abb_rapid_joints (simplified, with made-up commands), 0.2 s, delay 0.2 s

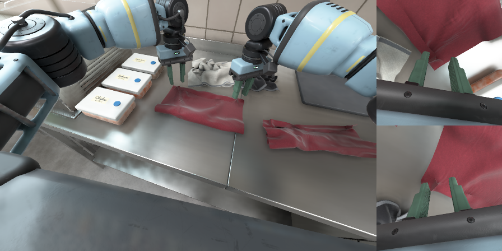R joints 124 13 -92 62 98 -95 14, 605 -93 59, -9 -1 -100, -57 82 4, 33. L joints 125 17 -95 56 -79 94 -107, 631 149 63, -10 -3 -99, -56 83 4, 34. Torso joints 381. Base. Head 12 54. Camera 195 15 393, 57 12 -81, 20 -98 0
T_ROB_R: MoveAbsJ [123.5,13.5,-91.9,62.0,97.8,-95.5,13.7], v10, fine, tool0;
T_ROB_R: g_MoveTo 32.5;
T_ROB_L: MoveAbsJ [125.0,17.4,-95.0,56.3,-78.6,94.2,-107.0], v10, fine, tool0;
T_ROB_L: g_MoveTo 33.7;
Set_torso [380.5];
Set_base [0.0,0.0,0.0];
Set_head [11.6,54.4];

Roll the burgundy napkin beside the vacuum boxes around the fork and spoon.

T_ROB_R: MoveAbsJ [123.5,18.3,-90.8,74.8,96.4,-94.3,5.5], v300, fine, tool0;
T_ROB_R: g_MoveTo 35.5;
T_ROB_L: MoveAbsJ [125.9,24.0,-95.0,70.0,-79.6,91.6,-83.9], v300, fine, tool0;
T_ROB_L: g_MoveTo 36.7;
